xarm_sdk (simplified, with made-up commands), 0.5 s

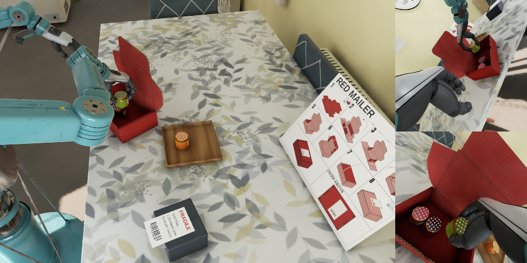R 520 -5 115, -5 0 -100, 100 0 -5, 38, tips 16 21 124, 22 74 125, 4 73 125. L 473 266 162, 22 0 -98, -63 77 -14, 30, tips 15 -24 124, 21 -69 125, 4 -69 125. Base. Camera 197 -862 831, 43 55 -71, 78 -62 -1
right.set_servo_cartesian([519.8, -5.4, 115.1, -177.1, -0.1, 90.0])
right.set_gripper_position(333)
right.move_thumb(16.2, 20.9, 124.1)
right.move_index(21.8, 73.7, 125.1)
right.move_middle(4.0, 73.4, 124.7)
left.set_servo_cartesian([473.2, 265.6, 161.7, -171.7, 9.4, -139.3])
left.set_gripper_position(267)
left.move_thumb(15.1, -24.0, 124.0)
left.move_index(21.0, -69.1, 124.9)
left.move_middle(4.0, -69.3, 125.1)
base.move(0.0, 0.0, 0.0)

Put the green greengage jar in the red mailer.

right.set_servo_cartesian([519.1, -7.3, 43.7, -177.1, -0.1, 90.0])
right.set_gripper_position(202)
right.move_thumb(16.2, 38.9, 120.1)
right.move_index(20.6, 59.9, 122.2)
right.move_middle(3.8, 67.2, 123.6)
left.set_servo_cartesian([473.0, 265.4, 161.9, -171.8, 9.4, -139.3])
left.set_gripper_position(270)
left.move_thumb(15.6, -23.9, 123.8)
left.move_index(21.0, -69.2, 124.9)
left.move_middle(4.0, -68.8, 125.0)
base.move(0.1, 0.2, 0.0)
